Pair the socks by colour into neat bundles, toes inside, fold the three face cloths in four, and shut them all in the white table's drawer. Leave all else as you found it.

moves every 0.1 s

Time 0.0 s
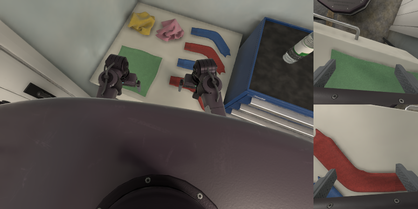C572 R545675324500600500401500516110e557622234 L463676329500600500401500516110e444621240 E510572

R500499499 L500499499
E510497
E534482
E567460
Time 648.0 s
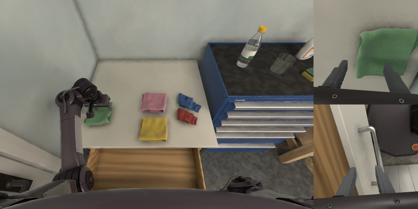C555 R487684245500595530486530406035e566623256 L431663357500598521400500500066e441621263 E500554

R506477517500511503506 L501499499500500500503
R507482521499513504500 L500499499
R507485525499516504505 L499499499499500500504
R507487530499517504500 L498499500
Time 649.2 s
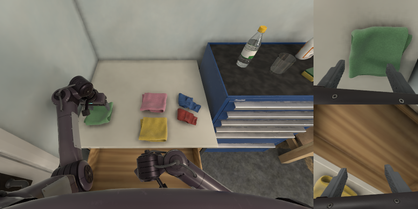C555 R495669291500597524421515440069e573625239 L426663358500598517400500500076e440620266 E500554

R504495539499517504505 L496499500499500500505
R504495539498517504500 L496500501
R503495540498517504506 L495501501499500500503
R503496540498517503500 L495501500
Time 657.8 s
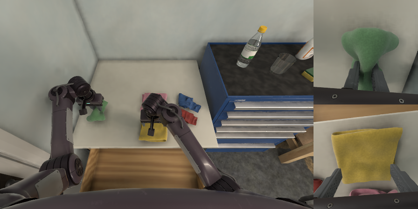C555 R497666336500599514400500500090e549623256 L421668360500599513400499500020e433617270 E500554

L501499499e486491510
Le484490510
Le482490509
Le481489508
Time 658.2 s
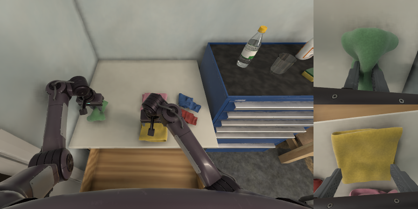C555 R498666336500599514400500500090e549623256 L421668360499599514400499500020e426613273 E500554

Le480488507
Le479487506
Le479487506
Le480486506
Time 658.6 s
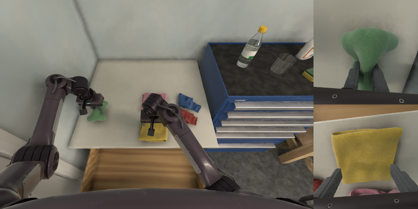C555 R498666336500599514400500500090e549623256 L421668360499599513400499500020e417608275 E500554

Le481486505
Le482485505
L501498499e483484506
Le484483506
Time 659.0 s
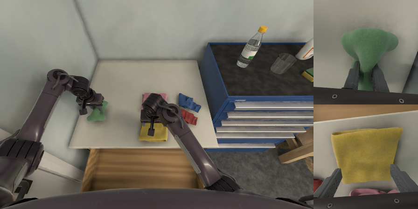C555 R498666336500599514400500500090e549623256 L421668360499599513400499500020e409602277 E500554

Le485483506
Le486482507
L501504498499500499500
R497501500 L502506497
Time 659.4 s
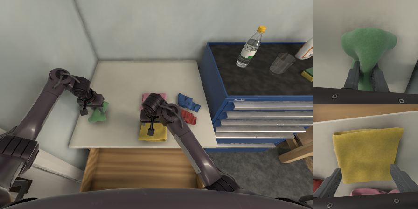C555 R497666336500599514400500500090e548623257 L422669359500599512400500501020e405600278 E500554

hold
hold
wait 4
Le504503501
L499499500e511510499
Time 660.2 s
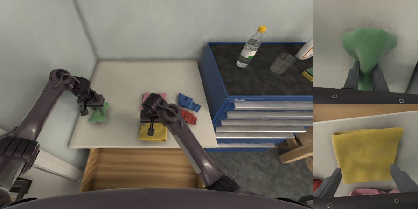C555 R497666336500599514400500500090e548623256 L422669359500599512400500501020e406600277 E500554

Le517514498
Le520515497
L503498498e521514498
Le521513498
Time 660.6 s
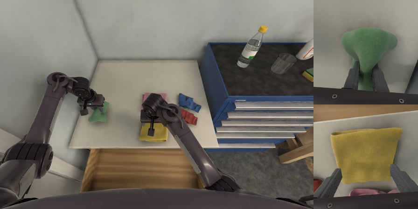C555 R498666336500599514400500500090e549623256 L422669359500599513400500501020e415607276 E500554

Le521512498
Le521511497
Le520510496
Le518509496
